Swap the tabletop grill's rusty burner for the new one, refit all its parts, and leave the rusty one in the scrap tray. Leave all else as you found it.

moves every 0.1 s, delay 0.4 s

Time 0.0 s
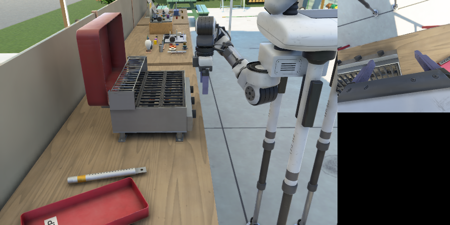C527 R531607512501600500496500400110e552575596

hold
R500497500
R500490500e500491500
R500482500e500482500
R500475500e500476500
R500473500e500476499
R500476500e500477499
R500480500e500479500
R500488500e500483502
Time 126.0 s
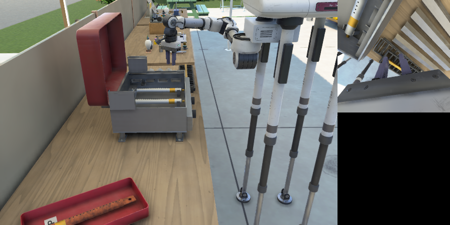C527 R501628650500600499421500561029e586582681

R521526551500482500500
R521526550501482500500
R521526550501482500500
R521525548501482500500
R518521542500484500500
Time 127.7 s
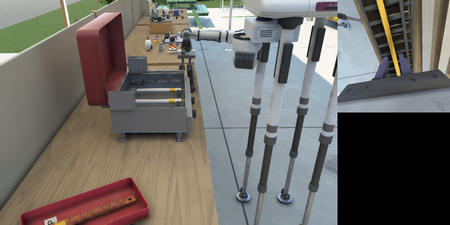C527 R523653699500600500400500503029e612600681

hold
hold
R500500500500500500471
hold
hold
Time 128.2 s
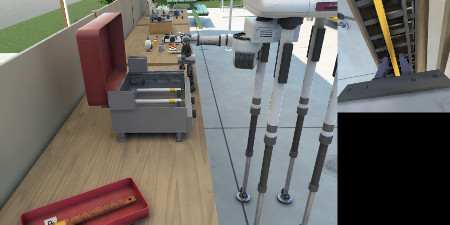C527 R523661699500600500400500503029e612604681

hold
hold
hold
hold
hold
R500488500
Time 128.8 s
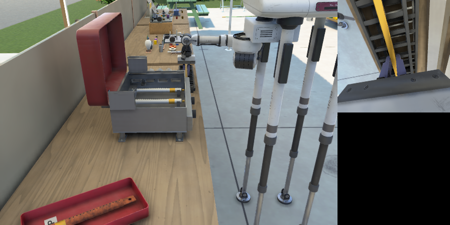C527 R523662699500600500400500503014e612604681

R500475500
R500457500
R500447499
R499441497
R498441493e495464497
R495447484e494459495
R493455473e494463494
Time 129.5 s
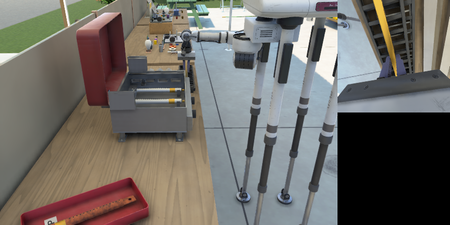C527 R523650699500600500400500504013e612597681

R489468461
R486479452
R483490446499501500500
R483496443
R483499442
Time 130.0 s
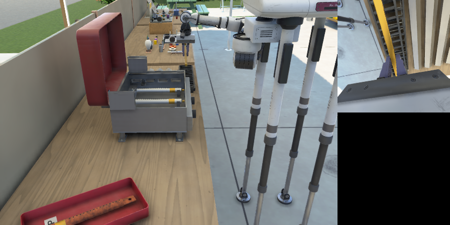C527 R521626693500600501400500504013e610582679

R483500442
R483500442
R483500443e466496500
R483499443e462495498
R483499443500501500500
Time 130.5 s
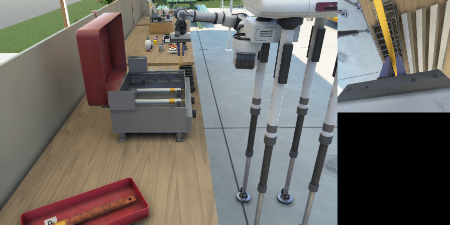C527 R513620666500600500400500505013e602576679

R483499442
R483499442
R483499442e453494488
R483499442e451497486
R483500443e448504484
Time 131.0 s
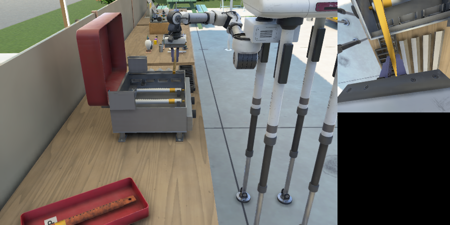C527 R503620635500600501400500506013e580570677

R483499443499500500500e446507480
R483499443e448503475
R483499442
R482500443e451501466
R480500445e451510465
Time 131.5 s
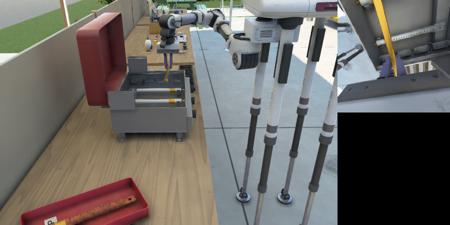C527 R495620609500600501400500506013e560568671

R474502452e456511464
R467504462e464506465
R457507478e473506471
R451509492
R453510500
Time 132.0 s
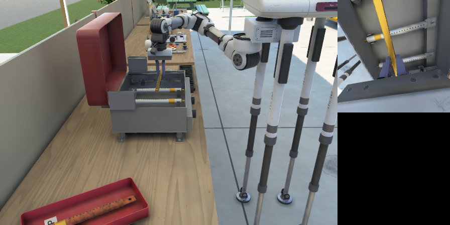C527 R486620581501600501400501506013e534570657

R462507502
R477504502
hold
hold
hold
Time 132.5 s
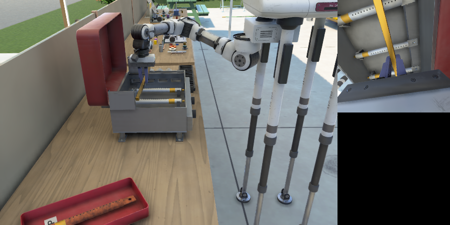C527 R465623570501600500400501506013e519574642

hold
R499511501
R499522501
R500529500499499500500
R500525500499498500500
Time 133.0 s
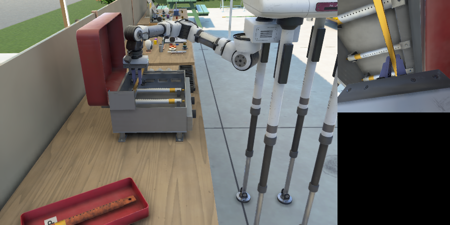C527 R459625570500600500400500506013e517575640

R500515500
hold
R500500500
hold
hold
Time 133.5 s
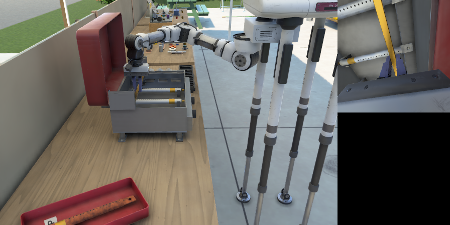C527 R459636571500600500400500504013e516580641

R500502500
R500504500
R500507500
R500509500
R500512500
R500514500
R500514500
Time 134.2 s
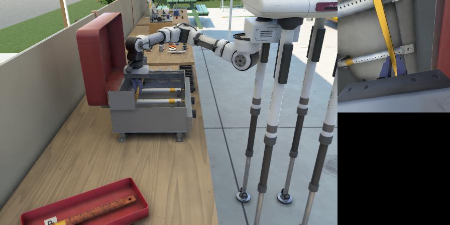C527 R459637571500600500400500504013e516581641

R500512500
hold
R500502499
hold
hold
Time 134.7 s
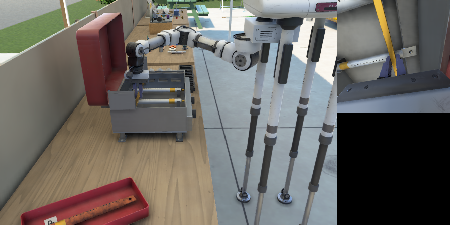C527 R459644571500600500400500504013e516584642

R500500500
R500500500499500500516
hold
hold
hold
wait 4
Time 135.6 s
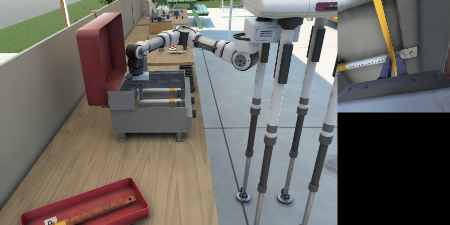C527 R459644570500600500400500504024e515584642

R501487501
R502475504
R506467515
R512470528
R516474541
R519479548501500500527
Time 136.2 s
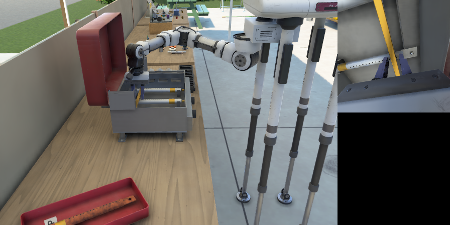C527 R459641571500600500400500504029e516582642

R521483551
R521484550
R521485551
R521485551
R521485551
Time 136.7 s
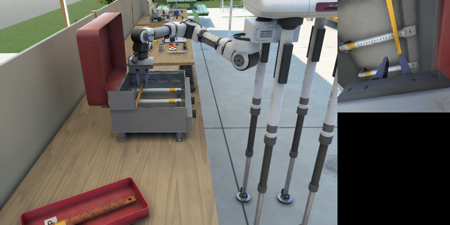C527 R465629585500600500400500504029e526577653

R520485551
R518488553
R514492554
R505500554
R495509554
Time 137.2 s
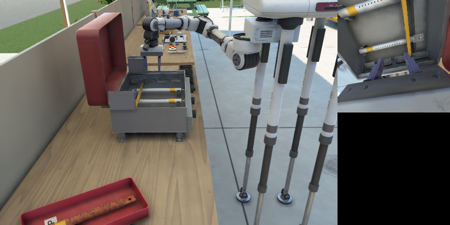C527 R476621611499600500400499504056e546575668

R484518550
R477524545
R473528541
R472530540
R471530540
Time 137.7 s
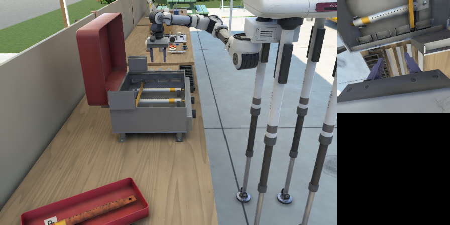C527 R481620640500600500400500504056e562579676

R470530539
R470530539
R470530539
R470530539
R470530539
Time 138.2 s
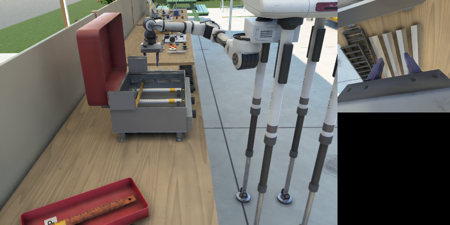C527 R469632659500600500400500504056e557586676

R470530538
R470529537
R474526532
R479520525500500501500
R488511514
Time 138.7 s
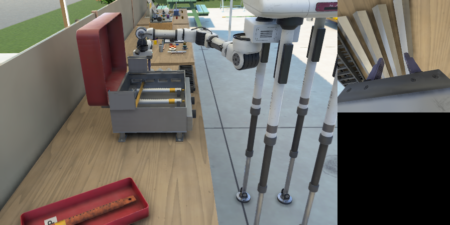C527 R455647679501600500400501504056e545594672

hold
R498500500
hold
hold
hold
